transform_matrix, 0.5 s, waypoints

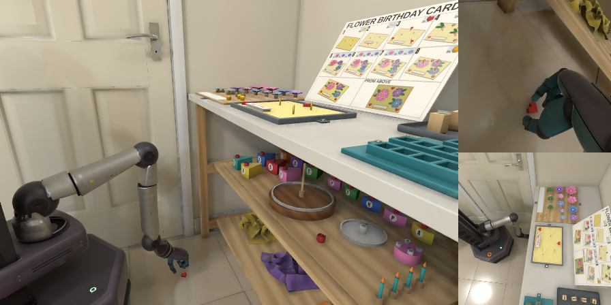R 458 -173 37, 0 0 -100, 93 -37 0, 17, tips 15 25 124, 15 70 125, 6 44 74, -10 40 66, -22 39 60. Base. Camera -239 -869 901, 81 50 -31, 52 -85 0
matrix: 0.374 0.927 0.002 0.458 0.927 -0.374 -0.004 -0.173 -0.003 0.003 -1.000 0.037; gripper: 0.017; thumb: 0.015 0.025 0.124; index: 0.015 0.070 0.125; middle: 0.006 0.044 0.074; ring: -0.010 0.040 0.066; little: -0.022 0.039 0.060
base: 0.000 0.000 0.000

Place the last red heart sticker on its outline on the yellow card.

matrix: -0.210 0.978 0.002 0.465 0.978 0.210 -0.002 -0.194 -0.003 0.002 -1.000 0.038; gripper: 0.016; thumb: 0.015 0.026 0.124; index: 0.015 0.069 0.125; ring: -0.010 0.040 0.065; little: -0.021 0.039 0.060
